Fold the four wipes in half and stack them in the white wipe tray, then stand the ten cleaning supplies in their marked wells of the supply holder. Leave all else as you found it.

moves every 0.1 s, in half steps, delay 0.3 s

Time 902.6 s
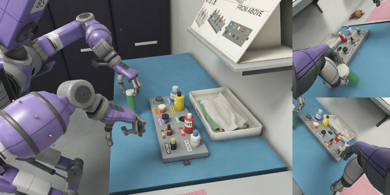C532 R475608371500600499589500545080t515499624i524594625m506594625r490541566e404569304 L473616452505600498408505540033t515480624i524431625m506432625r490457556e418554532

L548484472
L547492473
L549492473500498500500e528492461
L550494471e528492458
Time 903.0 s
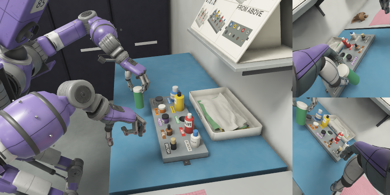C532 R475608371500600499590500545080t515499624i524594625m506594625r490541566e404569304 L483609446505600499408505539033t516480624i524431625m506432625r490457556e424551524

L553494470
L554498473
L555494474
L555498479499498497500
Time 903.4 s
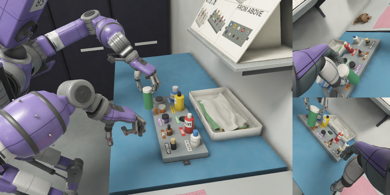C532 R475608371500600499590500545080t515499624i524594625m506594625r490541566e404568304 L494608440504600499407505538033t516480624i524431625m506432625r490457556e430550516

L555498482
L558500485t500486497
L558500488500498500500e517506456
L562504493
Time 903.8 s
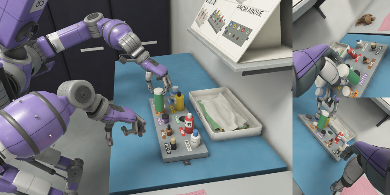C532 R475608371500600499590500545080t515499624i524594625m506594625r490541566e404569304 L506607435505600499407505537033t516480624i524431625m506432625r490457556e436552507

L565506495
L561510495499498497500
L550512497
L536512500
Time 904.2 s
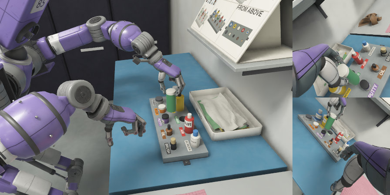C532 R475608371500600499590500545080t515499624i524594625m506594625r490541566e404569304 L518607433504600499407505536033t515480624i524431625m506432625r490457556e440554497

L523516501
L513522502
L507526500
L504526501
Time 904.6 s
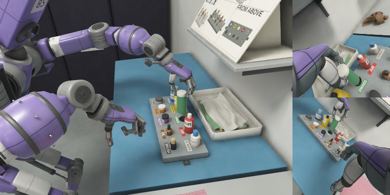C532 R475608371500600499590500545080t515499624i524594625m506594625r490541566e404569304 L528610432505600498407505535033t515480624i524431625m506432625r490457556e443560488

L504522501
L502516501
L500508500
hold
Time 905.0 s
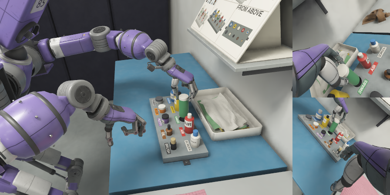C532 R475608371500600499589500545080t515499624i524594625m506594625r490541566e404569304 L530615432505600498407506535033t515480624i524431625m506432625r490457556e444563487

hold
hold
L501502498501500503500
L503506499501498506500
L504510498
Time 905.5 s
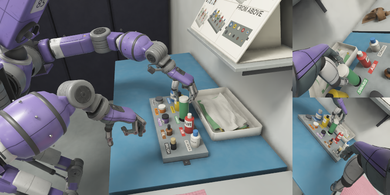C532 R475608371500600499590500545080t515499624i524594625m506594625r490541566e404569304 L530617432506600498407506535033t515480624i524431625m506432625r490457556e444564486

L503512499
L500512500
L500512500e499498497
L500510500
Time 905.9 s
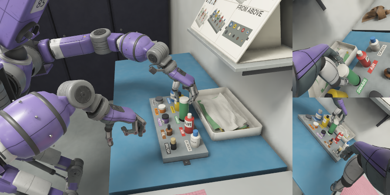C532 R475608371500600499590500545080t515499624i524594625m506594625r490541566e404569304 L530618432503600499406503535033t515480624i524431625m506432625r490457556e445565484

L500510500
L500514500
L500512500
L500512500
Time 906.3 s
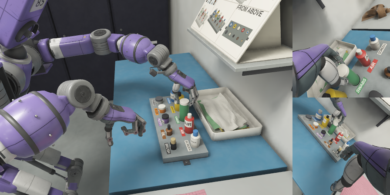C532 R475608371500600499590500545080t515499624i524594625m506594625r490541566e404568304 L530620432503600499406503535033t515480624i524431625m506432625r490457556e444565484

L500512500
L500512500
L500510500
L500510500
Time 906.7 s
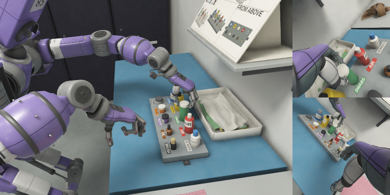C532 R475608371500600499590500545080t515499624i524594625m506594625r490541566e404568304 L530623432503600499406503535033t515480624i524431625m506432625r490457556e445567484

L500510500
L500500500
hold
hold
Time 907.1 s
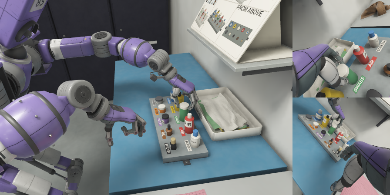C532 R475608371500600499589500545080t515499624i524594625m506594625r490541566e404568304 L530625432503600499406503535033t515480624i524431625m506432625r490457556e445568483

hold
hold
hold
Lt501488498i499506499m500505498
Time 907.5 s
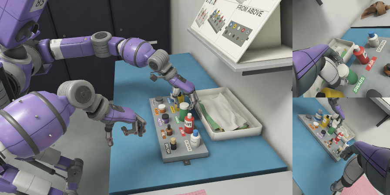C532 R475608371500600499590500545080t515499624i524594625m506594625r490541566e404568304 L530625432503600499406503535033t515480624i524431625m506432625r490457556e445568483

Lt500495499i500502499m500502499
Lt500501500i500499500m500499500
Lt500501500i500499500m500499500
Lt500502500i500498500m500498500
Lt500502500i500498500m500498500
Lt500504500i500495500m500495500
Lt500508500i500491500m500489500r500502505
Lt500505500r500501505
Li500494500r500501505
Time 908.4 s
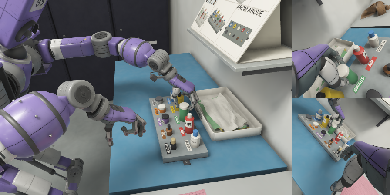C532 R475608371500600499590500545080t515499624i524594625m506594625r490541566e404568304 L530625432503600499406503535038t515482624i524429625m506430625r490457556e445568483

Lr500501506
hold
Lt500499500r500501504
hold
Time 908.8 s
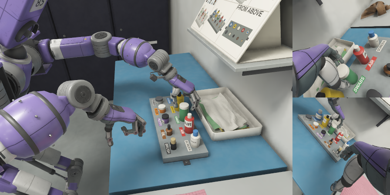C532 R475608371500600499590500545080t515499624i524594625m506594625r490541566e404568304 L530625432503600499406503535054t515488624i524420625m506419625r490458561e445568483

hold
L500494500t500504500i499496500m500496500
L500488500t500510500i499490500m500490500
L500478500t500515500i500485500m500485500
L500470500t500517500i500483500m500483500
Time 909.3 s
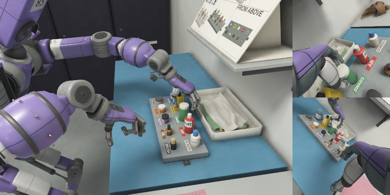C532 R475608371500600499590500545080t515499624i524594625m506594625r490541566e404568304 L530625432503600499406503535054t515488624i524419625m506419625r490460566e445568483

L500464500t500516499m500484500
L496462502
L484460513501500503500i500496499
L471460526
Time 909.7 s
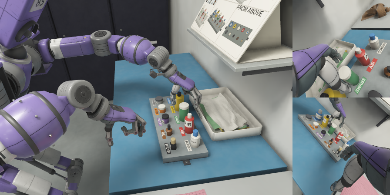C532 R475608371500600499590500545080t515499624i524594625m506594625r490541566e404568304 L530621432503600499406503535083t515502625i524403626m506404625r490460566e445566484

L452466543
L441470552e472462589
L437478555e466464583
L441484550501498503500
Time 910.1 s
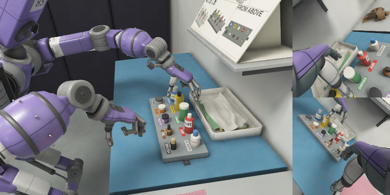C532 R475608371500600499589500545080t515499624i524594625m506594625r490541566e404568304 L527613435502600499406502535096t515512623i524395625m506394625r490460566e443561489

L442492548
L444492549
L445494550
L444494549501500503500
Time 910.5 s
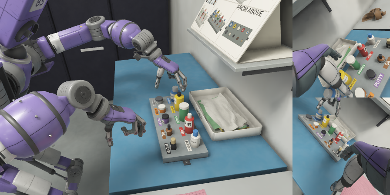C532 R475608371500600499589500545080t515499624i524594625m506594625r490541566e404569304 L514608446503600499406503534096t515512623i524394624m506394625r490460566e436554507

L444494549
L444494549e454492551
L444496549501498503500e450492551
L444494549e449498548
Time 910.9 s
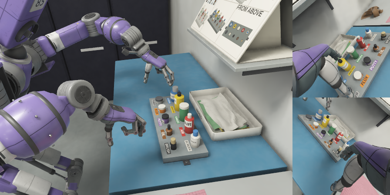C532 R475608371500600500589500545080t515499624i524594625m506594625r490541566e404568304 L502606456502600500406502534096t515512623i524394624m506394625r490460566e428553521

L442496551e442502551
L444494549501500503500
L445496547
L447494544
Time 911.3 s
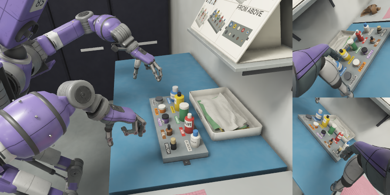C532 R475608371500600500589500545080t515499624i524594625m506594625r490541566e404569304 L490605467501600500406501533096t515512623i524394624m506394625r490460566e417552532

L455496540
L461498534
L468498527
L476498522501498503500
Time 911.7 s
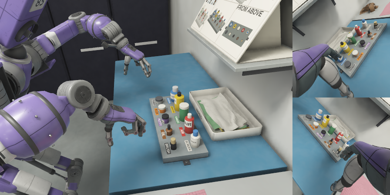C532 R475608371500600499589500545080t515499624i524594625m506594625r490541566e404568304 L478604477501600500405500533096t515512623i524394624m506394625r490460566e404554541

L486498514
L490500508
hold
L499500502
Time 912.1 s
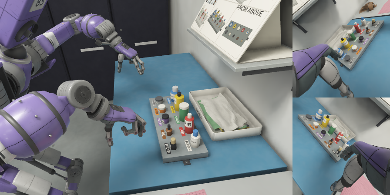C532 R475608371500600499590500545080t515499624i524594625m506594625r490541566e404568304 L471603483500600500405500532096t515512623i524394624m506394625r490460566e396556545

hold
hold
hold
hold
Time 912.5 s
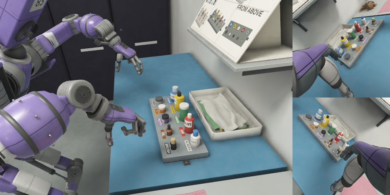C532 R475608371500600499590500545080t515499624i524594625m506594625r490541566e404568304 L470603484499600500405499532096t515512623i524394624m506394625r490460566e395556546

hold
hold
hold
hold
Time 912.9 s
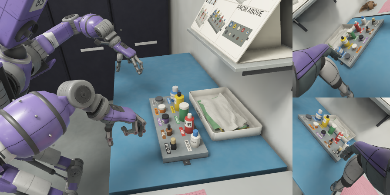C532 R475608371500600499590500545080t515499624i524594625m506594625r490541566e404568304 L470603484499600500405499532096t515512623i524394624m506394625r490460566e395556546

hold
hold
hold
hold
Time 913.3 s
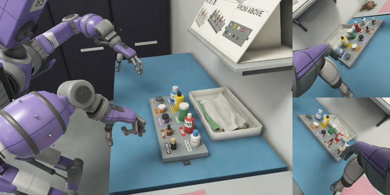C532 R475608371500600499589500545080t515499624i524594625m506594625r490541566e404568304 L470603484499600500405499532096t515512623i524394624m506394625r490460566e395556546

done
